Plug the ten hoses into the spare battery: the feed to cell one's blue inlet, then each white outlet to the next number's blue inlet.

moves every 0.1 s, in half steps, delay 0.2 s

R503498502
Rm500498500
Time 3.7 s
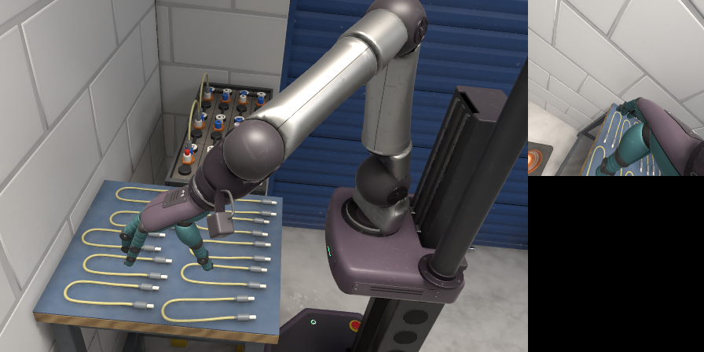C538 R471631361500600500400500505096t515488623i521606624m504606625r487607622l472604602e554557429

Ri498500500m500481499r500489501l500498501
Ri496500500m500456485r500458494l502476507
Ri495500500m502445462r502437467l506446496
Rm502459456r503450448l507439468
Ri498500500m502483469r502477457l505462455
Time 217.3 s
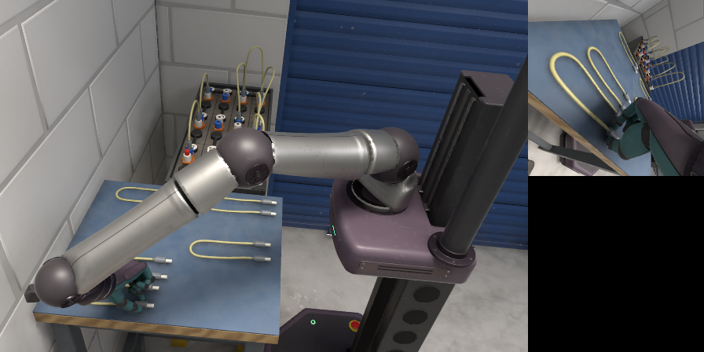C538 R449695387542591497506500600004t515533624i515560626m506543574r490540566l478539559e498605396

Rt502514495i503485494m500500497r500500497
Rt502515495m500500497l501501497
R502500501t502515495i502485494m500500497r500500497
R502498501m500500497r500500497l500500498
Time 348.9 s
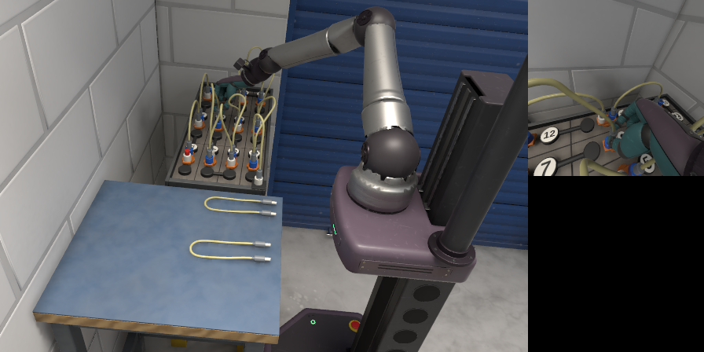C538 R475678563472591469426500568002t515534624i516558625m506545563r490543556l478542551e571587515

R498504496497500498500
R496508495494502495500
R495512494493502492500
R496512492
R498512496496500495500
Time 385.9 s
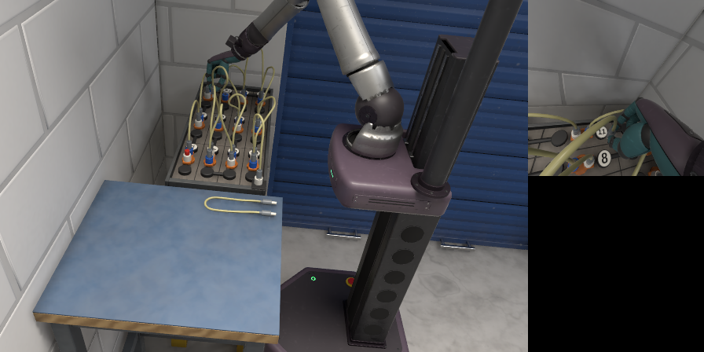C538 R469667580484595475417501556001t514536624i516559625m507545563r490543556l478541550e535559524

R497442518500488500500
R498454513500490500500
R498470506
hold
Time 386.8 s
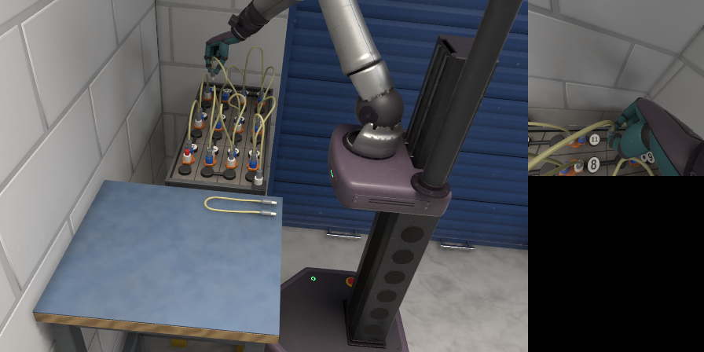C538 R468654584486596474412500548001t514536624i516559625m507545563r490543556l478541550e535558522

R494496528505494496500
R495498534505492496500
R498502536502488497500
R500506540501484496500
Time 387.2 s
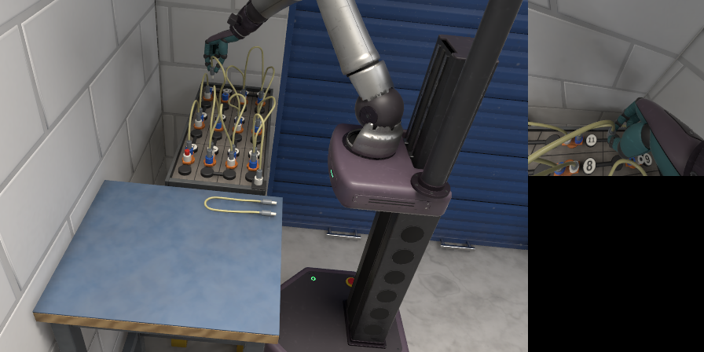C538 R467654586487596475411500546001t514536624i516559625m507545563r490543556l478541550e535559523

R503512545500480497500
R509518552498474496500
R517530560498468496500
R525542567498462496500
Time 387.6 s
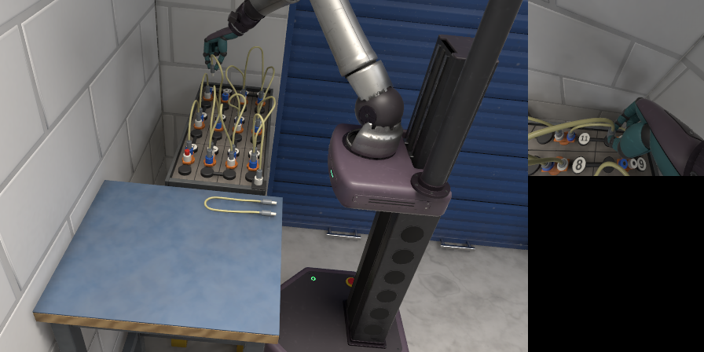C538 R467655593492597475408502538001t514536624i516559625m507545563r490543556l478541550e532563528

R532554567498460499500
R536560562497460500500
R536562552498464503500
R531564541498468503500
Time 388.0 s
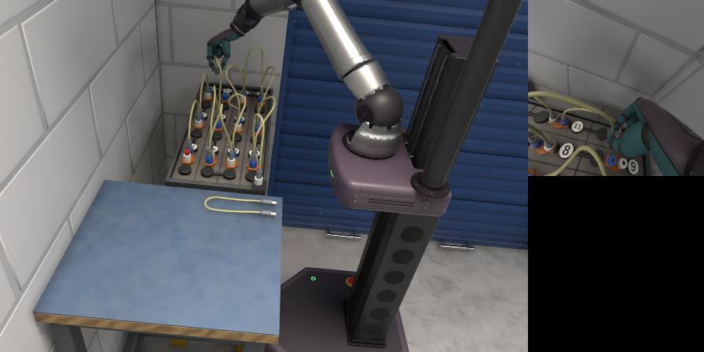C538 R470661603499596473402504520001t514536624i516559625m507545563r490543556l478541550e531574539

R527564533496474505500
R522562524496478505500
R518554516495484506500
R514544511498488506500
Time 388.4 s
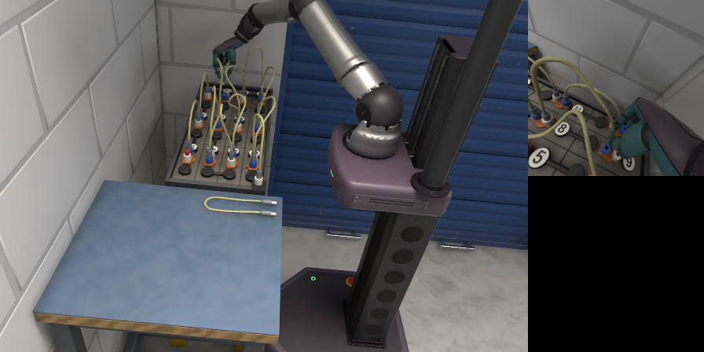C538 R475671610502596472400503503001t514536624i516559625m507545563r490543556l478541550e533587551

R509528504
hold
hold
hold
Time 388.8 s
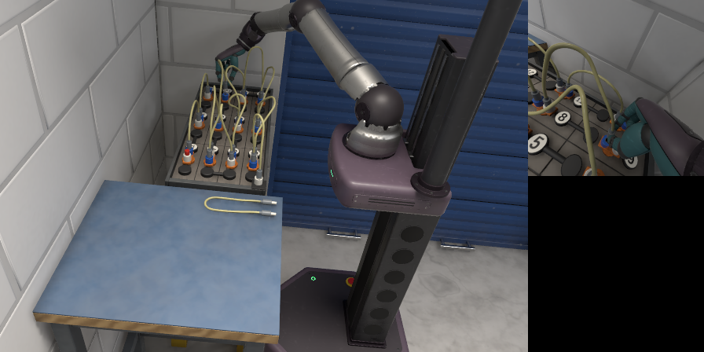C538 R476678612501596471400500497001t515536624i516559625m507545563r490543556l478541550e535596556

hold
R502504497
R502508494
hold
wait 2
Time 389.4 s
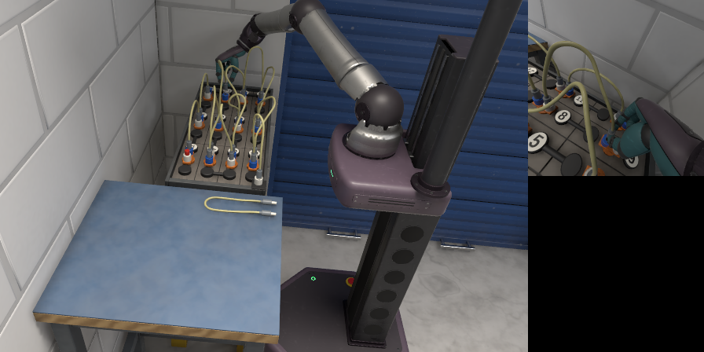C538 R477679612501596471400500496001t515536624i516559625m507545563r490543556l478541550e535596556

hold
R501500498
R501504498
R501506498
R501508498
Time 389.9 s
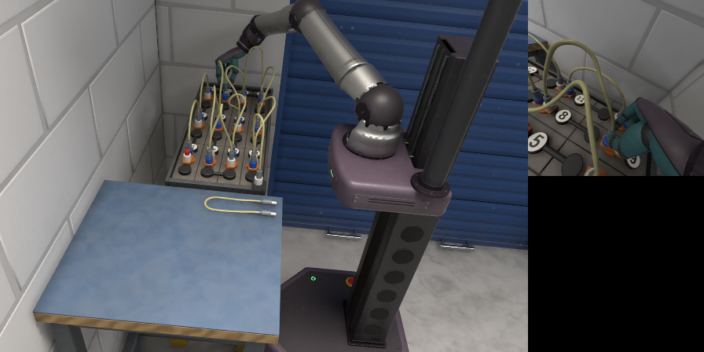C538 R477680612501596471400500496001t515536624i516559625m507545563r490543556l478541550e535596556

R503506502
R504504505
hold
R502500504
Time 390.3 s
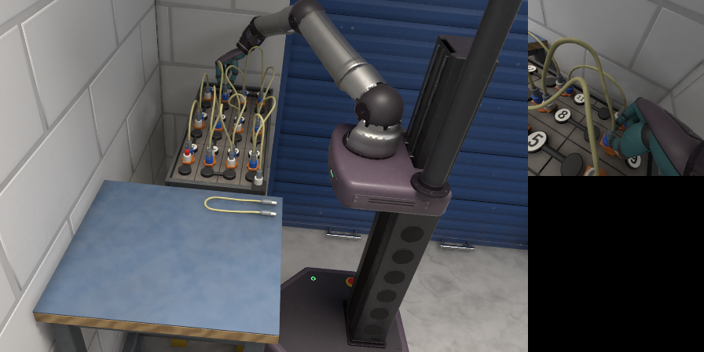C538 R477681612501596471400500496001t515536624i516559625m507545563r490543556l478541550e534597557

R502500501
hold
Rt500517494i503482493
hold
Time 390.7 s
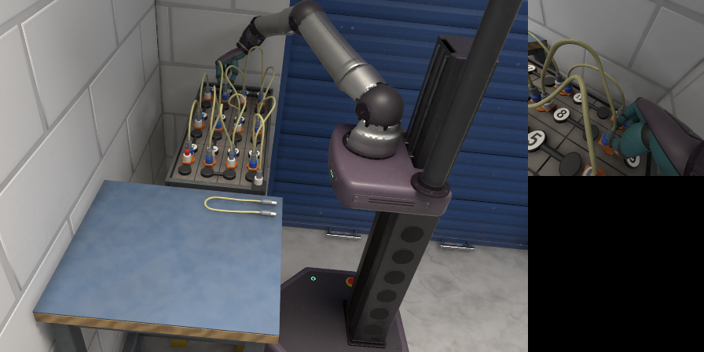C538 R477681613501596471400500496001t515536624i516559625m507545563r490543556l478541550e535598557

hold
R503504500
R503506500
R504510498
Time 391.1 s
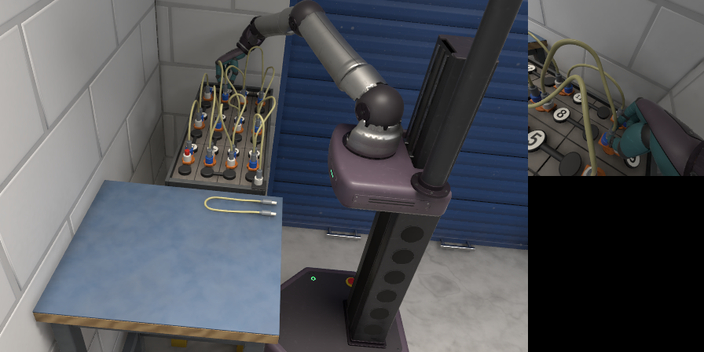C538 R477681613501596471400500496001t515536624i516559625m507545563r490543556l478541550e535598557

R504514498
R504516498
R504518498
R505520496
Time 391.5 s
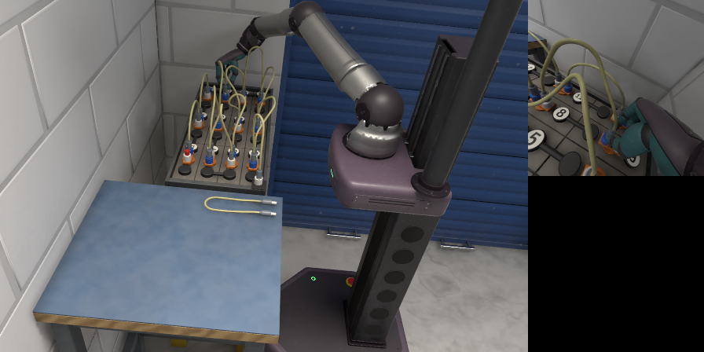C538 R477682613501596471400500496001t515536624i516559625m507545563r490543556l478541550e535599558

R505518496
R505518496
hold
hold
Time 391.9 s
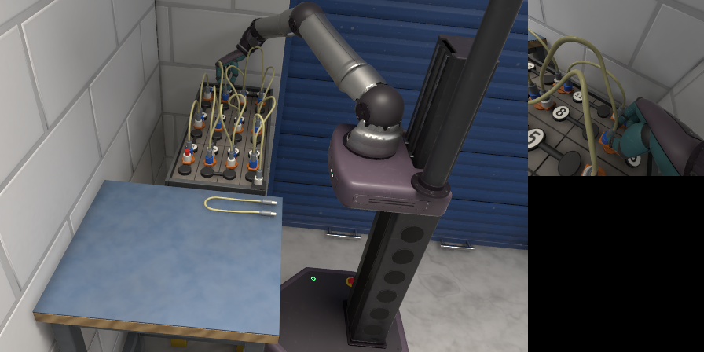C538 R477683613501596471400499496001t515536624i516559625m507545563r490543556l478541550e535600558

hold
hold
Rt504511496
Rt505508497
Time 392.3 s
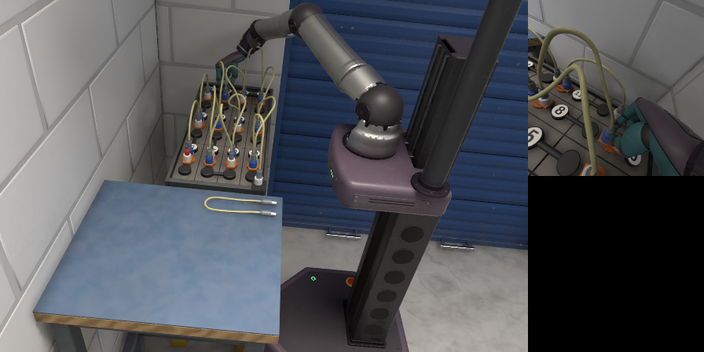C538 R477685613501596471400500496000t511543621i516555624m507545563r490543556l478541550e535600558

R505500494t505505499i502489496m500499501r500500501l500500501
R504494495t504496501i500498499m500501504r500499504l501499503
R502484494t504487503i499507501m500499509r500498509l501498507
R503474490t504485503i499509501m500499505r500498505l500498505e494484491
R504466485t505486503i499509501m499500503l500499503e492476487
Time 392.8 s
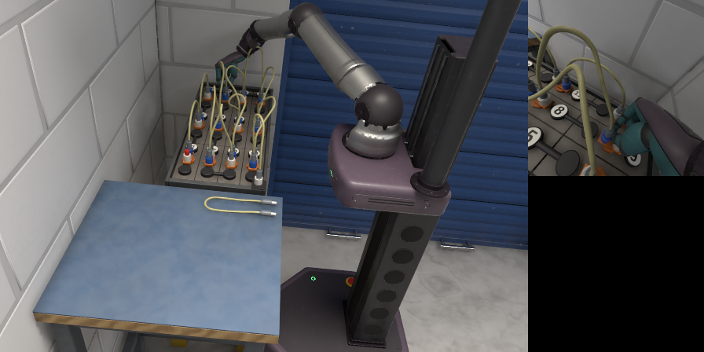C538 R476684613501596471400500496000t511544621i516555624m507545564r490542557l479541552e535600558

R504464485i499504501m499500502r500500502l500500502
R503472490t500498500
Rt499501500i500499500m500500502l500500502
Rm500500502r500500502
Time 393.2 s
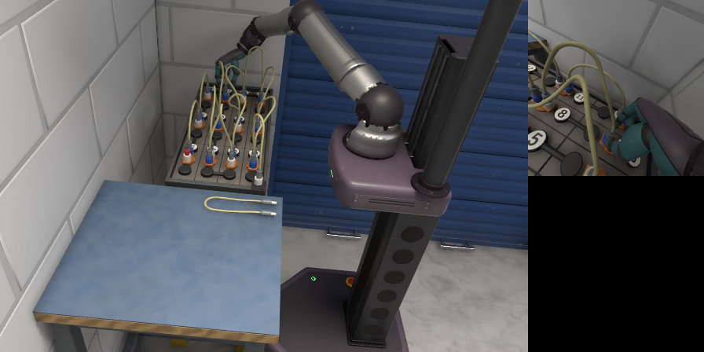C538 R477681612501596471400500496011t516528624i515565625m506545571r490540563l479539557e534597556

Rl500500501
hold
Rm500500501
Rt500502500i500497500
R501496498t500505500i501495500
